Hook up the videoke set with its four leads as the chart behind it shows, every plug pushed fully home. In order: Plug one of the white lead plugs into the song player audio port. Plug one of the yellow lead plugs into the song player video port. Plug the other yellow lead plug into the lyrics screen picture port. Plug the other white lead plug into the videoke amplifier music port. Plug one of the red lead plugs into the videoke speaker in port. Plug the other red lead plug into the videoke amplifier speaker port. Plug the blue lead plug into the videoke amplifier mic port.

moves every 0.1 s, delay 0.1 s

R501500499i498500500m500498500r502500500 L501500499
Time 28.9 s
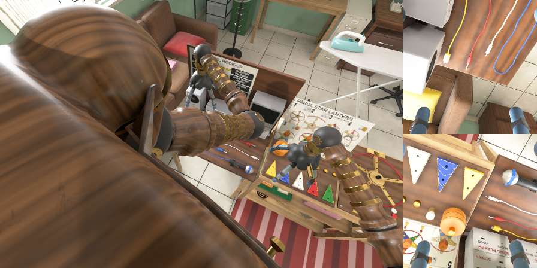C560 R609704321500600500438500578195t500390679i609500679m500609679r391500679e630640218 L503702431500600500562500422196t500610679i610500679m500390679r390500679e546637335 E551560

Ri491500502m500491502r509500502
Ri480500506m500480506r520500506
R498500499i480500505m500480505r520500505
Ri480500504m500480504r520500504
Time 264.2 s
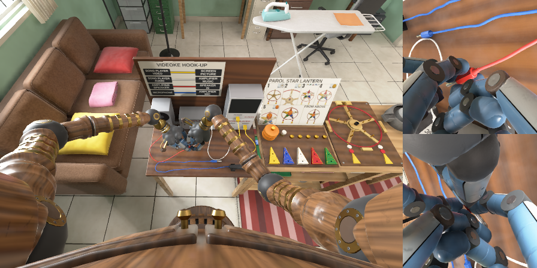C560 R487735363459589482582545535000t500522645i515501674m500476603r484501675e569669286 L481738361557579477426538445000t500478647i515500682m500524603r486500681e378624317 E500560

Ri505500504r495499503
Ri502499503r498499503
Rr502499502
Rt500505493i498499501r502500501
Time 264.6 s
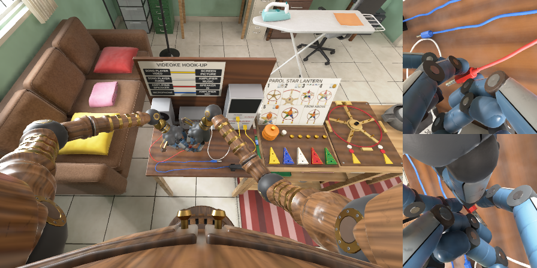C560 R487735364459589482582545535000t500523644i522500678m500476602r478500678e569669286 L481738361557579477426538445000t500478647i515500682m500524603r486500681e378624317 E500560

hold
Rt500505494
Rt500506494i499500500
Rt500506495r501499500
R503497500
R516487503
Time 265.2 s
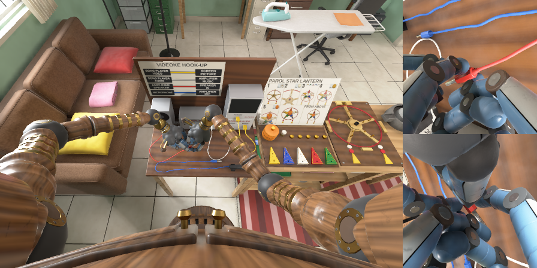C560 R487734364459589482582545535000t500522647i520500679m500476602r480500679e569669286 L480738361557579477426538445000t500478647i516500682m500524603r486500681e378624317 E500560

R530479505500502500500t500506491 L501499500501499501500
R541485494500507500500 L500497502504493503500
R546496480500512500500 L499494503507488505500e487480504
R544502473500514500500 L499493502508486506500
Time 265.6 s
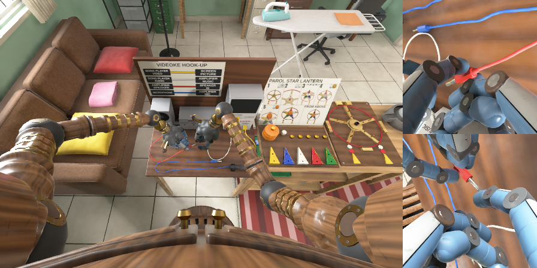C560 R503729361456589487585545527000t500523646i520500679m500476602r480500679e569674271 L480737362555582487430538440000t500478647i516500682m500524603r486500681e375619317 E500560

R542504473500513499500t500505493 L499493502508486506500e492479508
R540505475499513499500t500505494 L499494503507487506500e494493499
R538506476499512499500 L500495504506488506500e495502493
R536511477499511499500t500506493 L500495504506487507500e496509490
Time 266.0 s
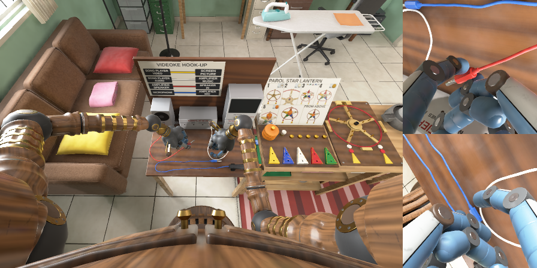C560 R521731352454589497588546509000t500522646i520500679m500476602r480500679e556677250 L479735366548587506439539431000t500478647i516500682m500524603r486500681e371615318 E500560

R530524481499510499500t500506490 L501495504506486508500e497519484
R522529486499507498500 L501494505506485508500e501527480
R513518492499503498500 L500494506506484509500e505527482
R504506496 L501495506505484510500e511527487
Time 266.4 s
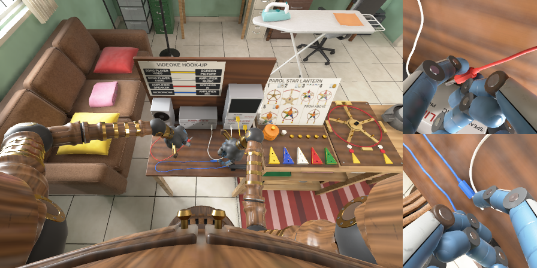C560 R530740346454589501589546499000t500523644i520500679m500476602r480500679e549677242 L479733369534591523451539422000t500478647i516500682m500524603r486500681e371624310 E500560

L502496506504483510500e516527492
Rt500505493 L502498506503483510500
Rt500505494 L504502507501483508500
L506506508500482506500
